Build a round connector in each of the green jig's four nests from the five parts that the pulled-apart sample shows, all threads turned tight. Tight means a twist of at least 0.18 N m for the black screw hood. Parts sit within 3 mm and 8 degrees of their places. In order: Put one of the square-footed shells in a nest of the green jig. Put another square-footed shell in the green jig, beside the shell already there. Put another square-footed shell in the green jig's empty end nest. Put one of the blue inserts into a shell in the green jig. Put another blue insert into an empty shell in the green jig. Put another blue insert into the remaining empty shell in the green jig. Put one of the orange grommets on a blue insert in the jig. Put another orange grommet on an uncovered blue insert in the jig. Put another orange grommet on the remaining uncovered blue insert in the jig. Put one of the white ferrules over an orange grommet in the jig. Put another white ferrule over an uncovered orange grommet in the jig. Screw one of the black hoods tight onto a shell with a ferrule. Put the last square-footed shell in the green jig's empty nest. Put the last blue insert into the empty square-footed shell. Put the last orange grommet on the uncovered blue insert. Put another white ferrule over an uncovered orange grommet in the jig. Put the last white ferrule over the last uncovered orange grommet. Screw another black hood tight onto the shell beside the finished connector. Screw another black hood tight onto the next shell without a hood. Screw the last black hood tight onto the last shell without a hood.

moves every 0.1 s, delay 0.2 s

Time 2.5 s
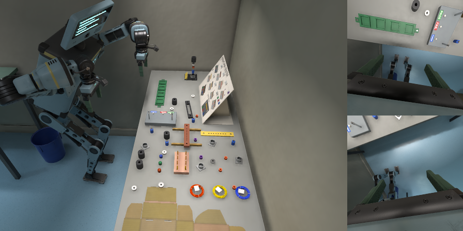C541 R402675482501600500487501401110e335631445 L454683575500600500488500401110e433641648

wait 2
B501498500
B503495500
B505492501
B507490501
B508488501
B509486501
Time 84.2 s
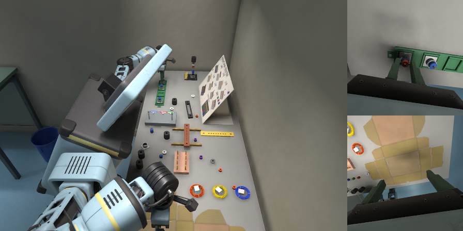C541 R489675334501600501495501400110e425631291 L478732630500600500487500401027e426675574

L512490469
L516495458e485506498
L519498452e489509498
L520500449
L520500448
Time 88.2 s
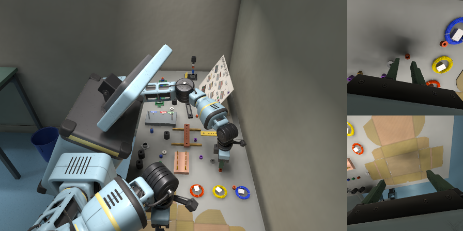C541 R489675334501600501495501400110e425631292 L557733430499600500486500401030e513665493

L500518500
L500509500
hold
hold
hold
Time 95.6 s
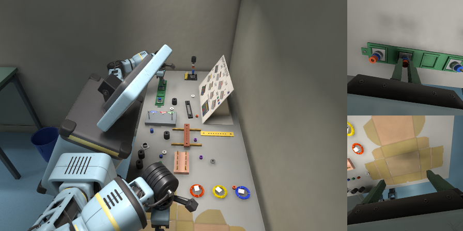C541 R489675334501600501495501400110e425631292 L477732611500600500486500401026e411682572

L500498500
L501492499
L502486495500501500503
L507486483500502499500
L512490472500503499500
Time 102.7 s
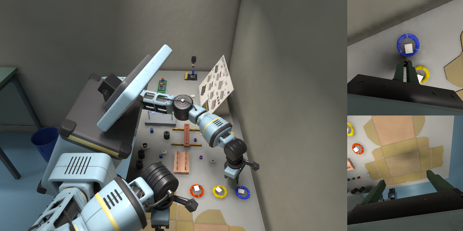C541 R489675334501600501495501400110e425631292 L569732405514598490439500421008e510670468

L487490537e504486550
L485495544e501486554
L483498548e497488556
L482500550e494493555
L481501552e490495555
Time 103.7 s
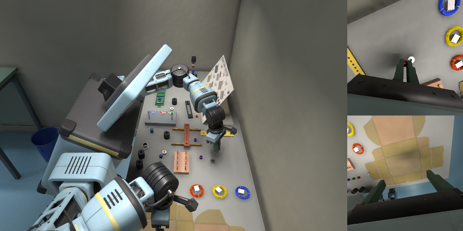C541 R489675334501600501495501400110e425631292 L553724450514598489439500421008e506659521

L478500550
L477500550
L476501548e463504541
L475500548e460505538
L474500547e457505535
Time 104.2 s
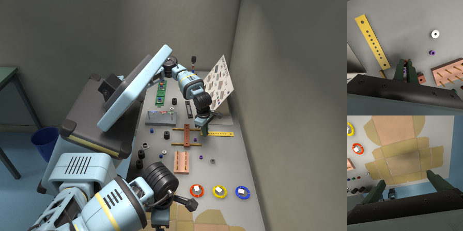C541 R489675334501600501495501400110e425631292 L541724477514598489439500421008e491659546

L473500547e455509532
L473500547e452511529
L473500546e449511526
L471501546
L470500545500500500500
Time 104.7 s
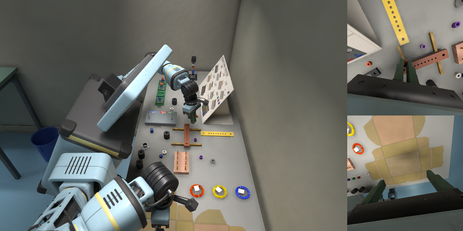C541 R489675334501600501495501400110e425631292 L526724503514598489439500421008e467663565

L470500545
L469500544
L469500544
L468500543e447520499
L468500543e451521495
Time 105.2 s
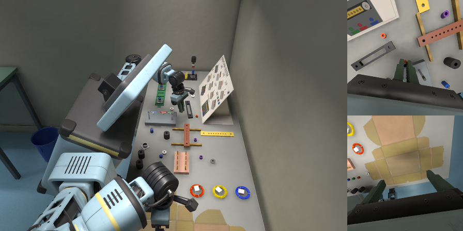C541 R489675334501600501495501400110e425631292 L508724530514598489439500421008e430674574

L467500543
L466500543
L467500542
L468500540e465512487
L471501537e472510488
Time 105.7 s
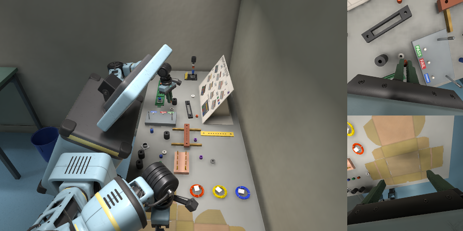C541 R489675334501600501495501400110e425631292 L490724554514598489439500421008e405682570

L475502531e479506490
L481504523e484505492
L489506514
L495506507
L498504503
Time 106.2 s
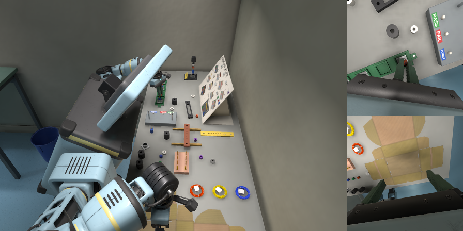C541 R489675334501600501495501400110e425631292 L477725569514598489439500421008e395686565

hold
hold
hold
L500502499
L500505499
L500506500
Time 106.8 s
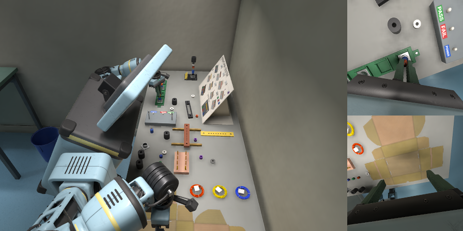C541 R489675334501600501495501400110e425631292 L476727571514598489439500421008e393686564

L500506500
L500507500
L500508500
L500509500
L500512499500500501500
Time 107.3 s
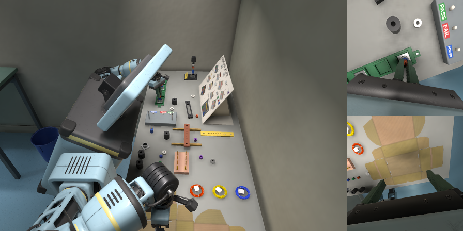C541 R489675334501600501495501400110e425631292 L476730571514598489439500421009e393686564

L500510499
hold
L500506500
hold
hold
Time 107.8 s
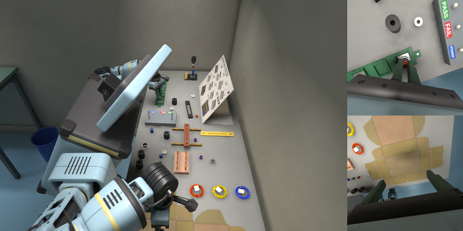C541 R489675334501600501495501400110e425631292 L476732571514598490439500421014e393686564

L500503500
L500501500500500500514
hold
L500500499
hold
L500498500500501501500
L501493500500505501500e504501502
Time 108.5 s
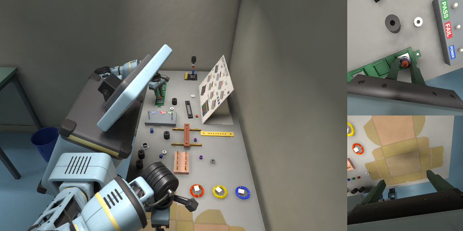C541 R489675334501600501495501400110e425631292 L476732571514598490439500421028e392686564

L503487498501510501509e508499504
L508487493502514502500e512496507
L513491487503515502500
L516495484503516502500
L517498484502517502500
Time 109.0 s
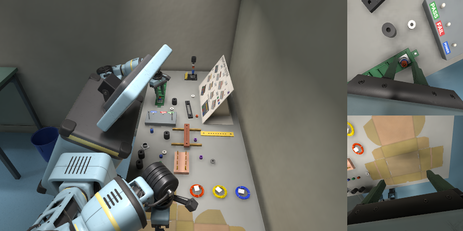C541 R489675334501600501495501400110e425631292 L479727568509599490425500434037e398684567

L517499483502517502500
L517500483503516502500
L517501483503516502500
L517503483503517501500e523496506
L516507484503517501500
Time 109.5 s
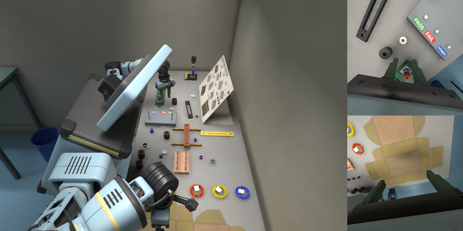C541 R489675334501600501495501400110e425631292 L488726559503600493408500460037e411679572

L515511486503517501500
L512515488503517500500
L509518491502516500500
L505522495502513500500
L502523498502510500500
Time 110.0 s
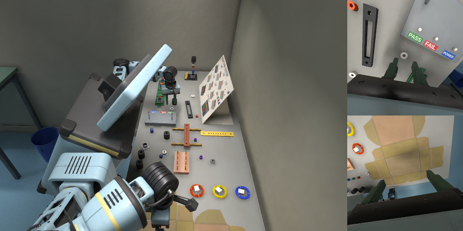C541 R489675334501600501495501400110e425630292 L495733552500600498400500491037e421676574

L500520499
L500514500
L500507500
hold
hold
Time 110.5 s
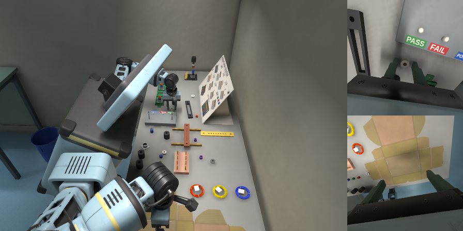C541 R489675334501600501495501400110e425630292 L496742551500600500400500500037e424675574

hold
L500500500500500500481
hold
hold
hold
L500495501
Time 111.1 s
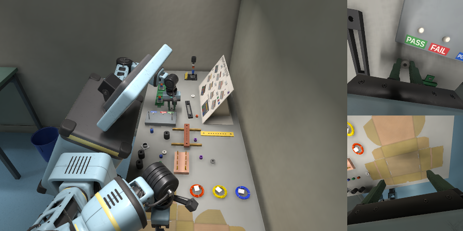C541 R489675334501600501495501400110e425630292 L496742551500600500400500500022e423675574

L500485501500500500495e498504499
L500475502500501500500
L499471505
L497472512500501500500
L496475519500501500500
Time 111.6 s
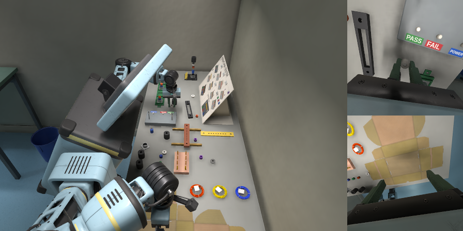C541 R489675334501600501495501400110e425630292 L496734552500600500400500501022e422676574

L495481527500502500500
L493488534500502500500e489505498
L491493541501502500500e488505498
L490497546501502500500e488506497
Re500499499 L489499550501502500500
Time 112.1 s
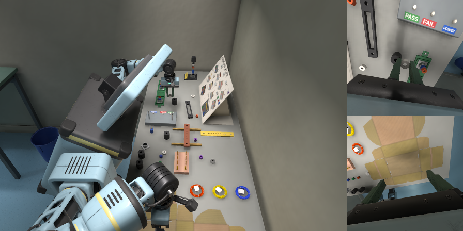C541 R489675334501600501495501400110e425631292 L493724566500600499400500504022e417677573

L489500551500502500500
L488501552500502501500
L489499551501502500500
L489500551501502500500
L490500552501502500500
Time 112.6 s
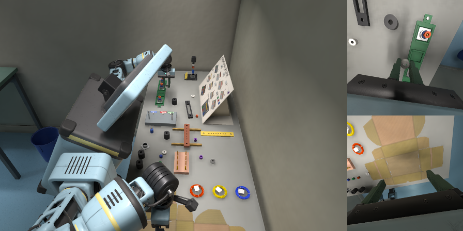C541 R489675334501600501495501400110e425631291 L486723596500600499400500508022e414679572

L490500551501503500500
L490500549
L491501543501502500500e519497503
L493502537
L495503527501501500500
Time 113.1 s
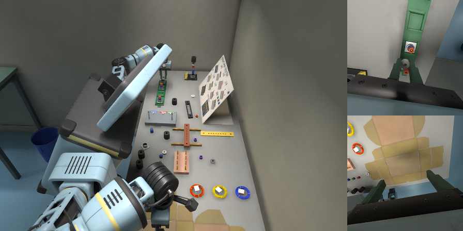C541 R489675334501600501495501400110e425631291 L480723620500600499401500512022e419676573

L497506517
L499506509
hold
L501500501501500500500
hold
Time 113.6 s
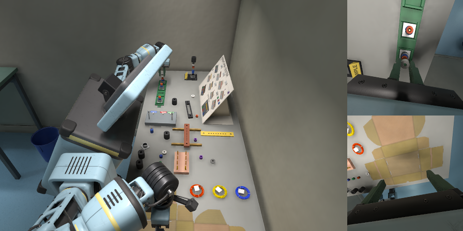C541 R489675334501600501495501400110e425631292 L478726630500600500401500513022e426674574

hold
L501503498
L502506497
L501507498500501500500
L500506499500499500500
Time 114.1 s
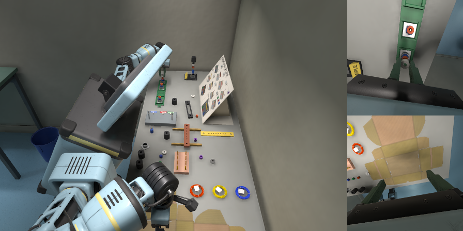C541 R489675334501600501495501400110e425631292 L478726630500600500401500513022e426675574

L500505500500492500500
L500504500500485500500
L501503500500482500500
L501502500500481500500
L500502500500480500500
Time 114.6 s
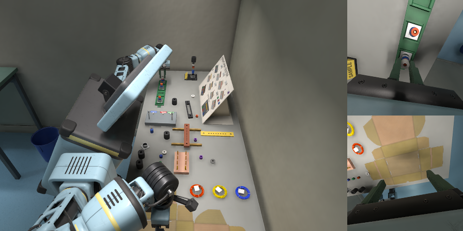C541 R489675334501600501495501400110e425631292 L479729630500600500400500499022e425675574

L500503500500481500500
L500503500499481499500
L501503500499482499500
L501503500499488500500
hold
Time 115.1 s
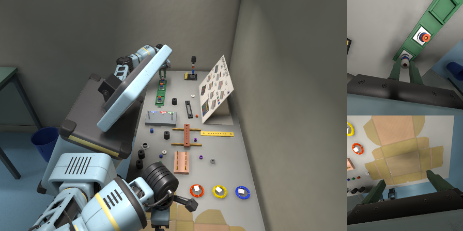C541 R489675334501600501495501400110e425631292 L479729630500600500407501463022e426674574

L500503499500500500500
hold
hold
L501503500499492500500
L501503500499484500500e502504499
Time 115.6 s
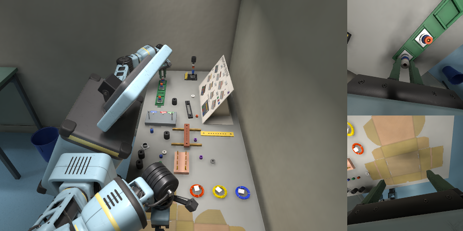C541 R489675334501600501495501400110e425631292 L479729630500600501410500457022e425674574

L501503500500481500500
L500503499500481499500
L500503499499481499500
L501503500499481500500
L501503500500481500500
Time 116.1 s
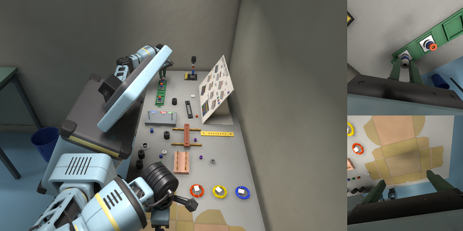C541 R489675334501600501495501400110e425631292 L479729630500600501426501433022e426675574

L500501500500481500500
L500500500500481500500
L501500500500481500500
L501500500500481500500
L500500500500483499500
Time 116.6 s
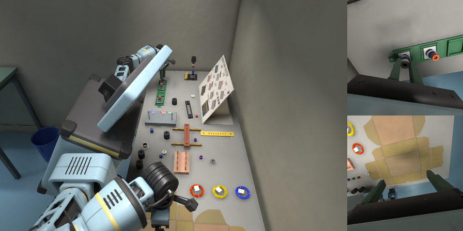C541 R489675334501600501495501400110e425631292 L479730630500600500455500411022e426675574

L500500500500497500500
L500500500500512500500
L500500500500518500500
L500500499500519500500
L500500499500519500500
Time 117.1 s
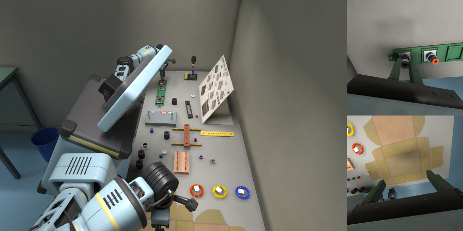C541 R489675334501600501495501400110e425631292 L479730630500600500460500408022e426674574

L500500500500519500500e501503499
L500500500499519500500
L500501500500520500500
L500501500500520500500
L500500500500519500500
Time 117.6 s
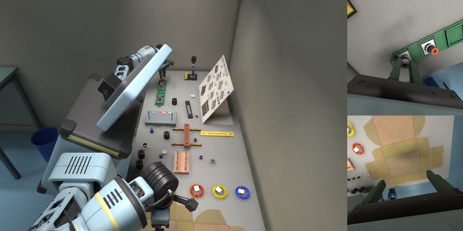C541 R489675334501600501495501400110e425631291 L479730630500600500430500428022e426675574

L500500500500518500500
L500500499500517500500
L500500499500511500500
hold
hold
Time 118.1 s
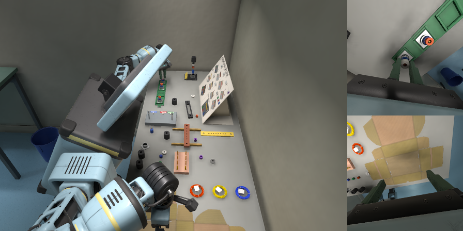C541 R489675334501600501495501400110e425631291 L479730630500600500410500456022e426675574

L500506500500500500500
L500510500
L500509500
hold
hold
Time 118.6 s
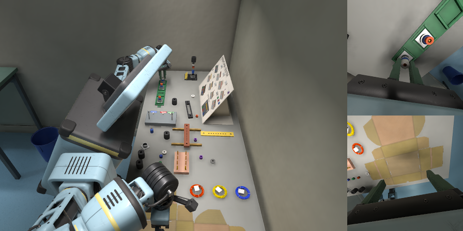C541 R489675334501600501495501400110e425631291 L479731630500600501410501457022e426675574

L500504500
L500501500499500500512
hold
hold
hold
L500498500
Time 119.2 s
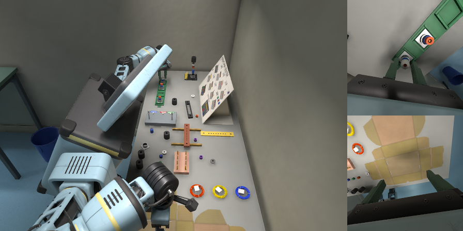C541 R489675334501600501495501400110e425631291 L479732630500600500409500457034e426675574

L502492499
L505486496500500500503
L514487488
L524491480500501500500
L534495473
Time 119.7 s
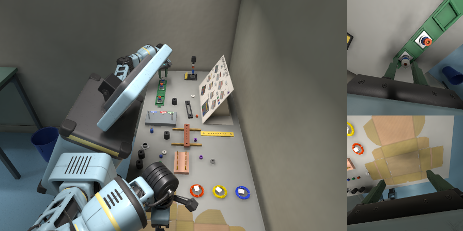C541 R489675334501600501495501400110e425631291 L480728628500600500410500457037e426674574

L540498468500501500500
L542500466500501500500
L542500466500501500500
L542500466500501500500
L542500466
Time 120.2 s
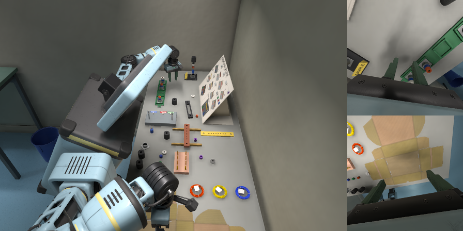C541 R489675334501600501495501400110e425631291 L500726613500600500409500459037e432672574

L541501466499501500500
L540501468
Re499500500 L536504471500501500500e528493494
L531508475
L524512481500501499500
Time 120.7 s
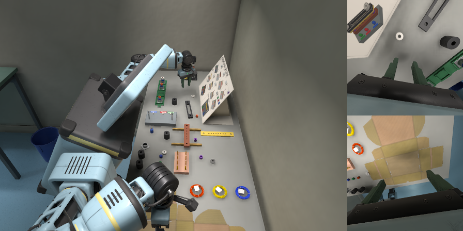C541 R489675334501600501495501400110e425631291 L523726595500600500408500461037e448670572

L517519486
L511524491
L506527495500501500500
L502523498
L500517500
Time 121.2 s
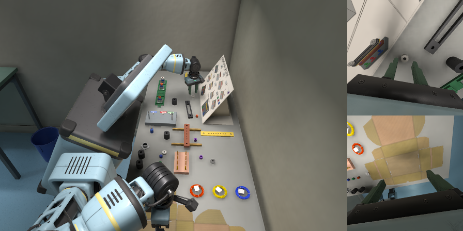C541 R489675334501600501495501400110e425631292 L533736586500600500408500462037e458669569

L499509501
hold
hold
L500500500500500500482
hold
hold
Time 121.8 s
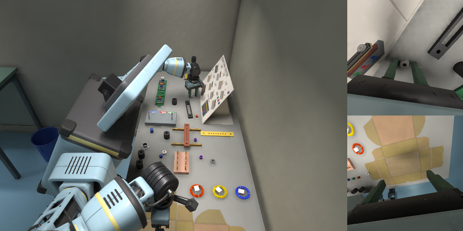C541 R489675334501600501495501400110e425631292 L533742586500600500407500462037e460671569

hold
L500498500
L500488500500500500496
L500478500500501500500
L496472502500503500500
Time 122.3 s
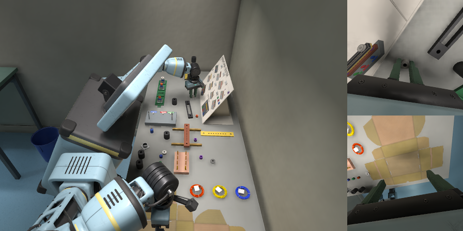C541 R489675334501600501495501400110e425631292 L533742586500600500407500462021e460671569

L492471504500506500500
L485474506500507500500
L478479509500507500500
L471485513500508500500
L464491516499509501500
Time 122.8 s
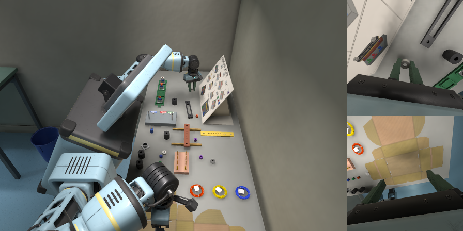C541 R489675334501600501495501400110e425631292 L529728588500600500405500469021e454669570

L458496519499510501500
L453499521500512500500
L450500522500512500500e457513502
L450500522500512500500e460515499
L452500521500511500500
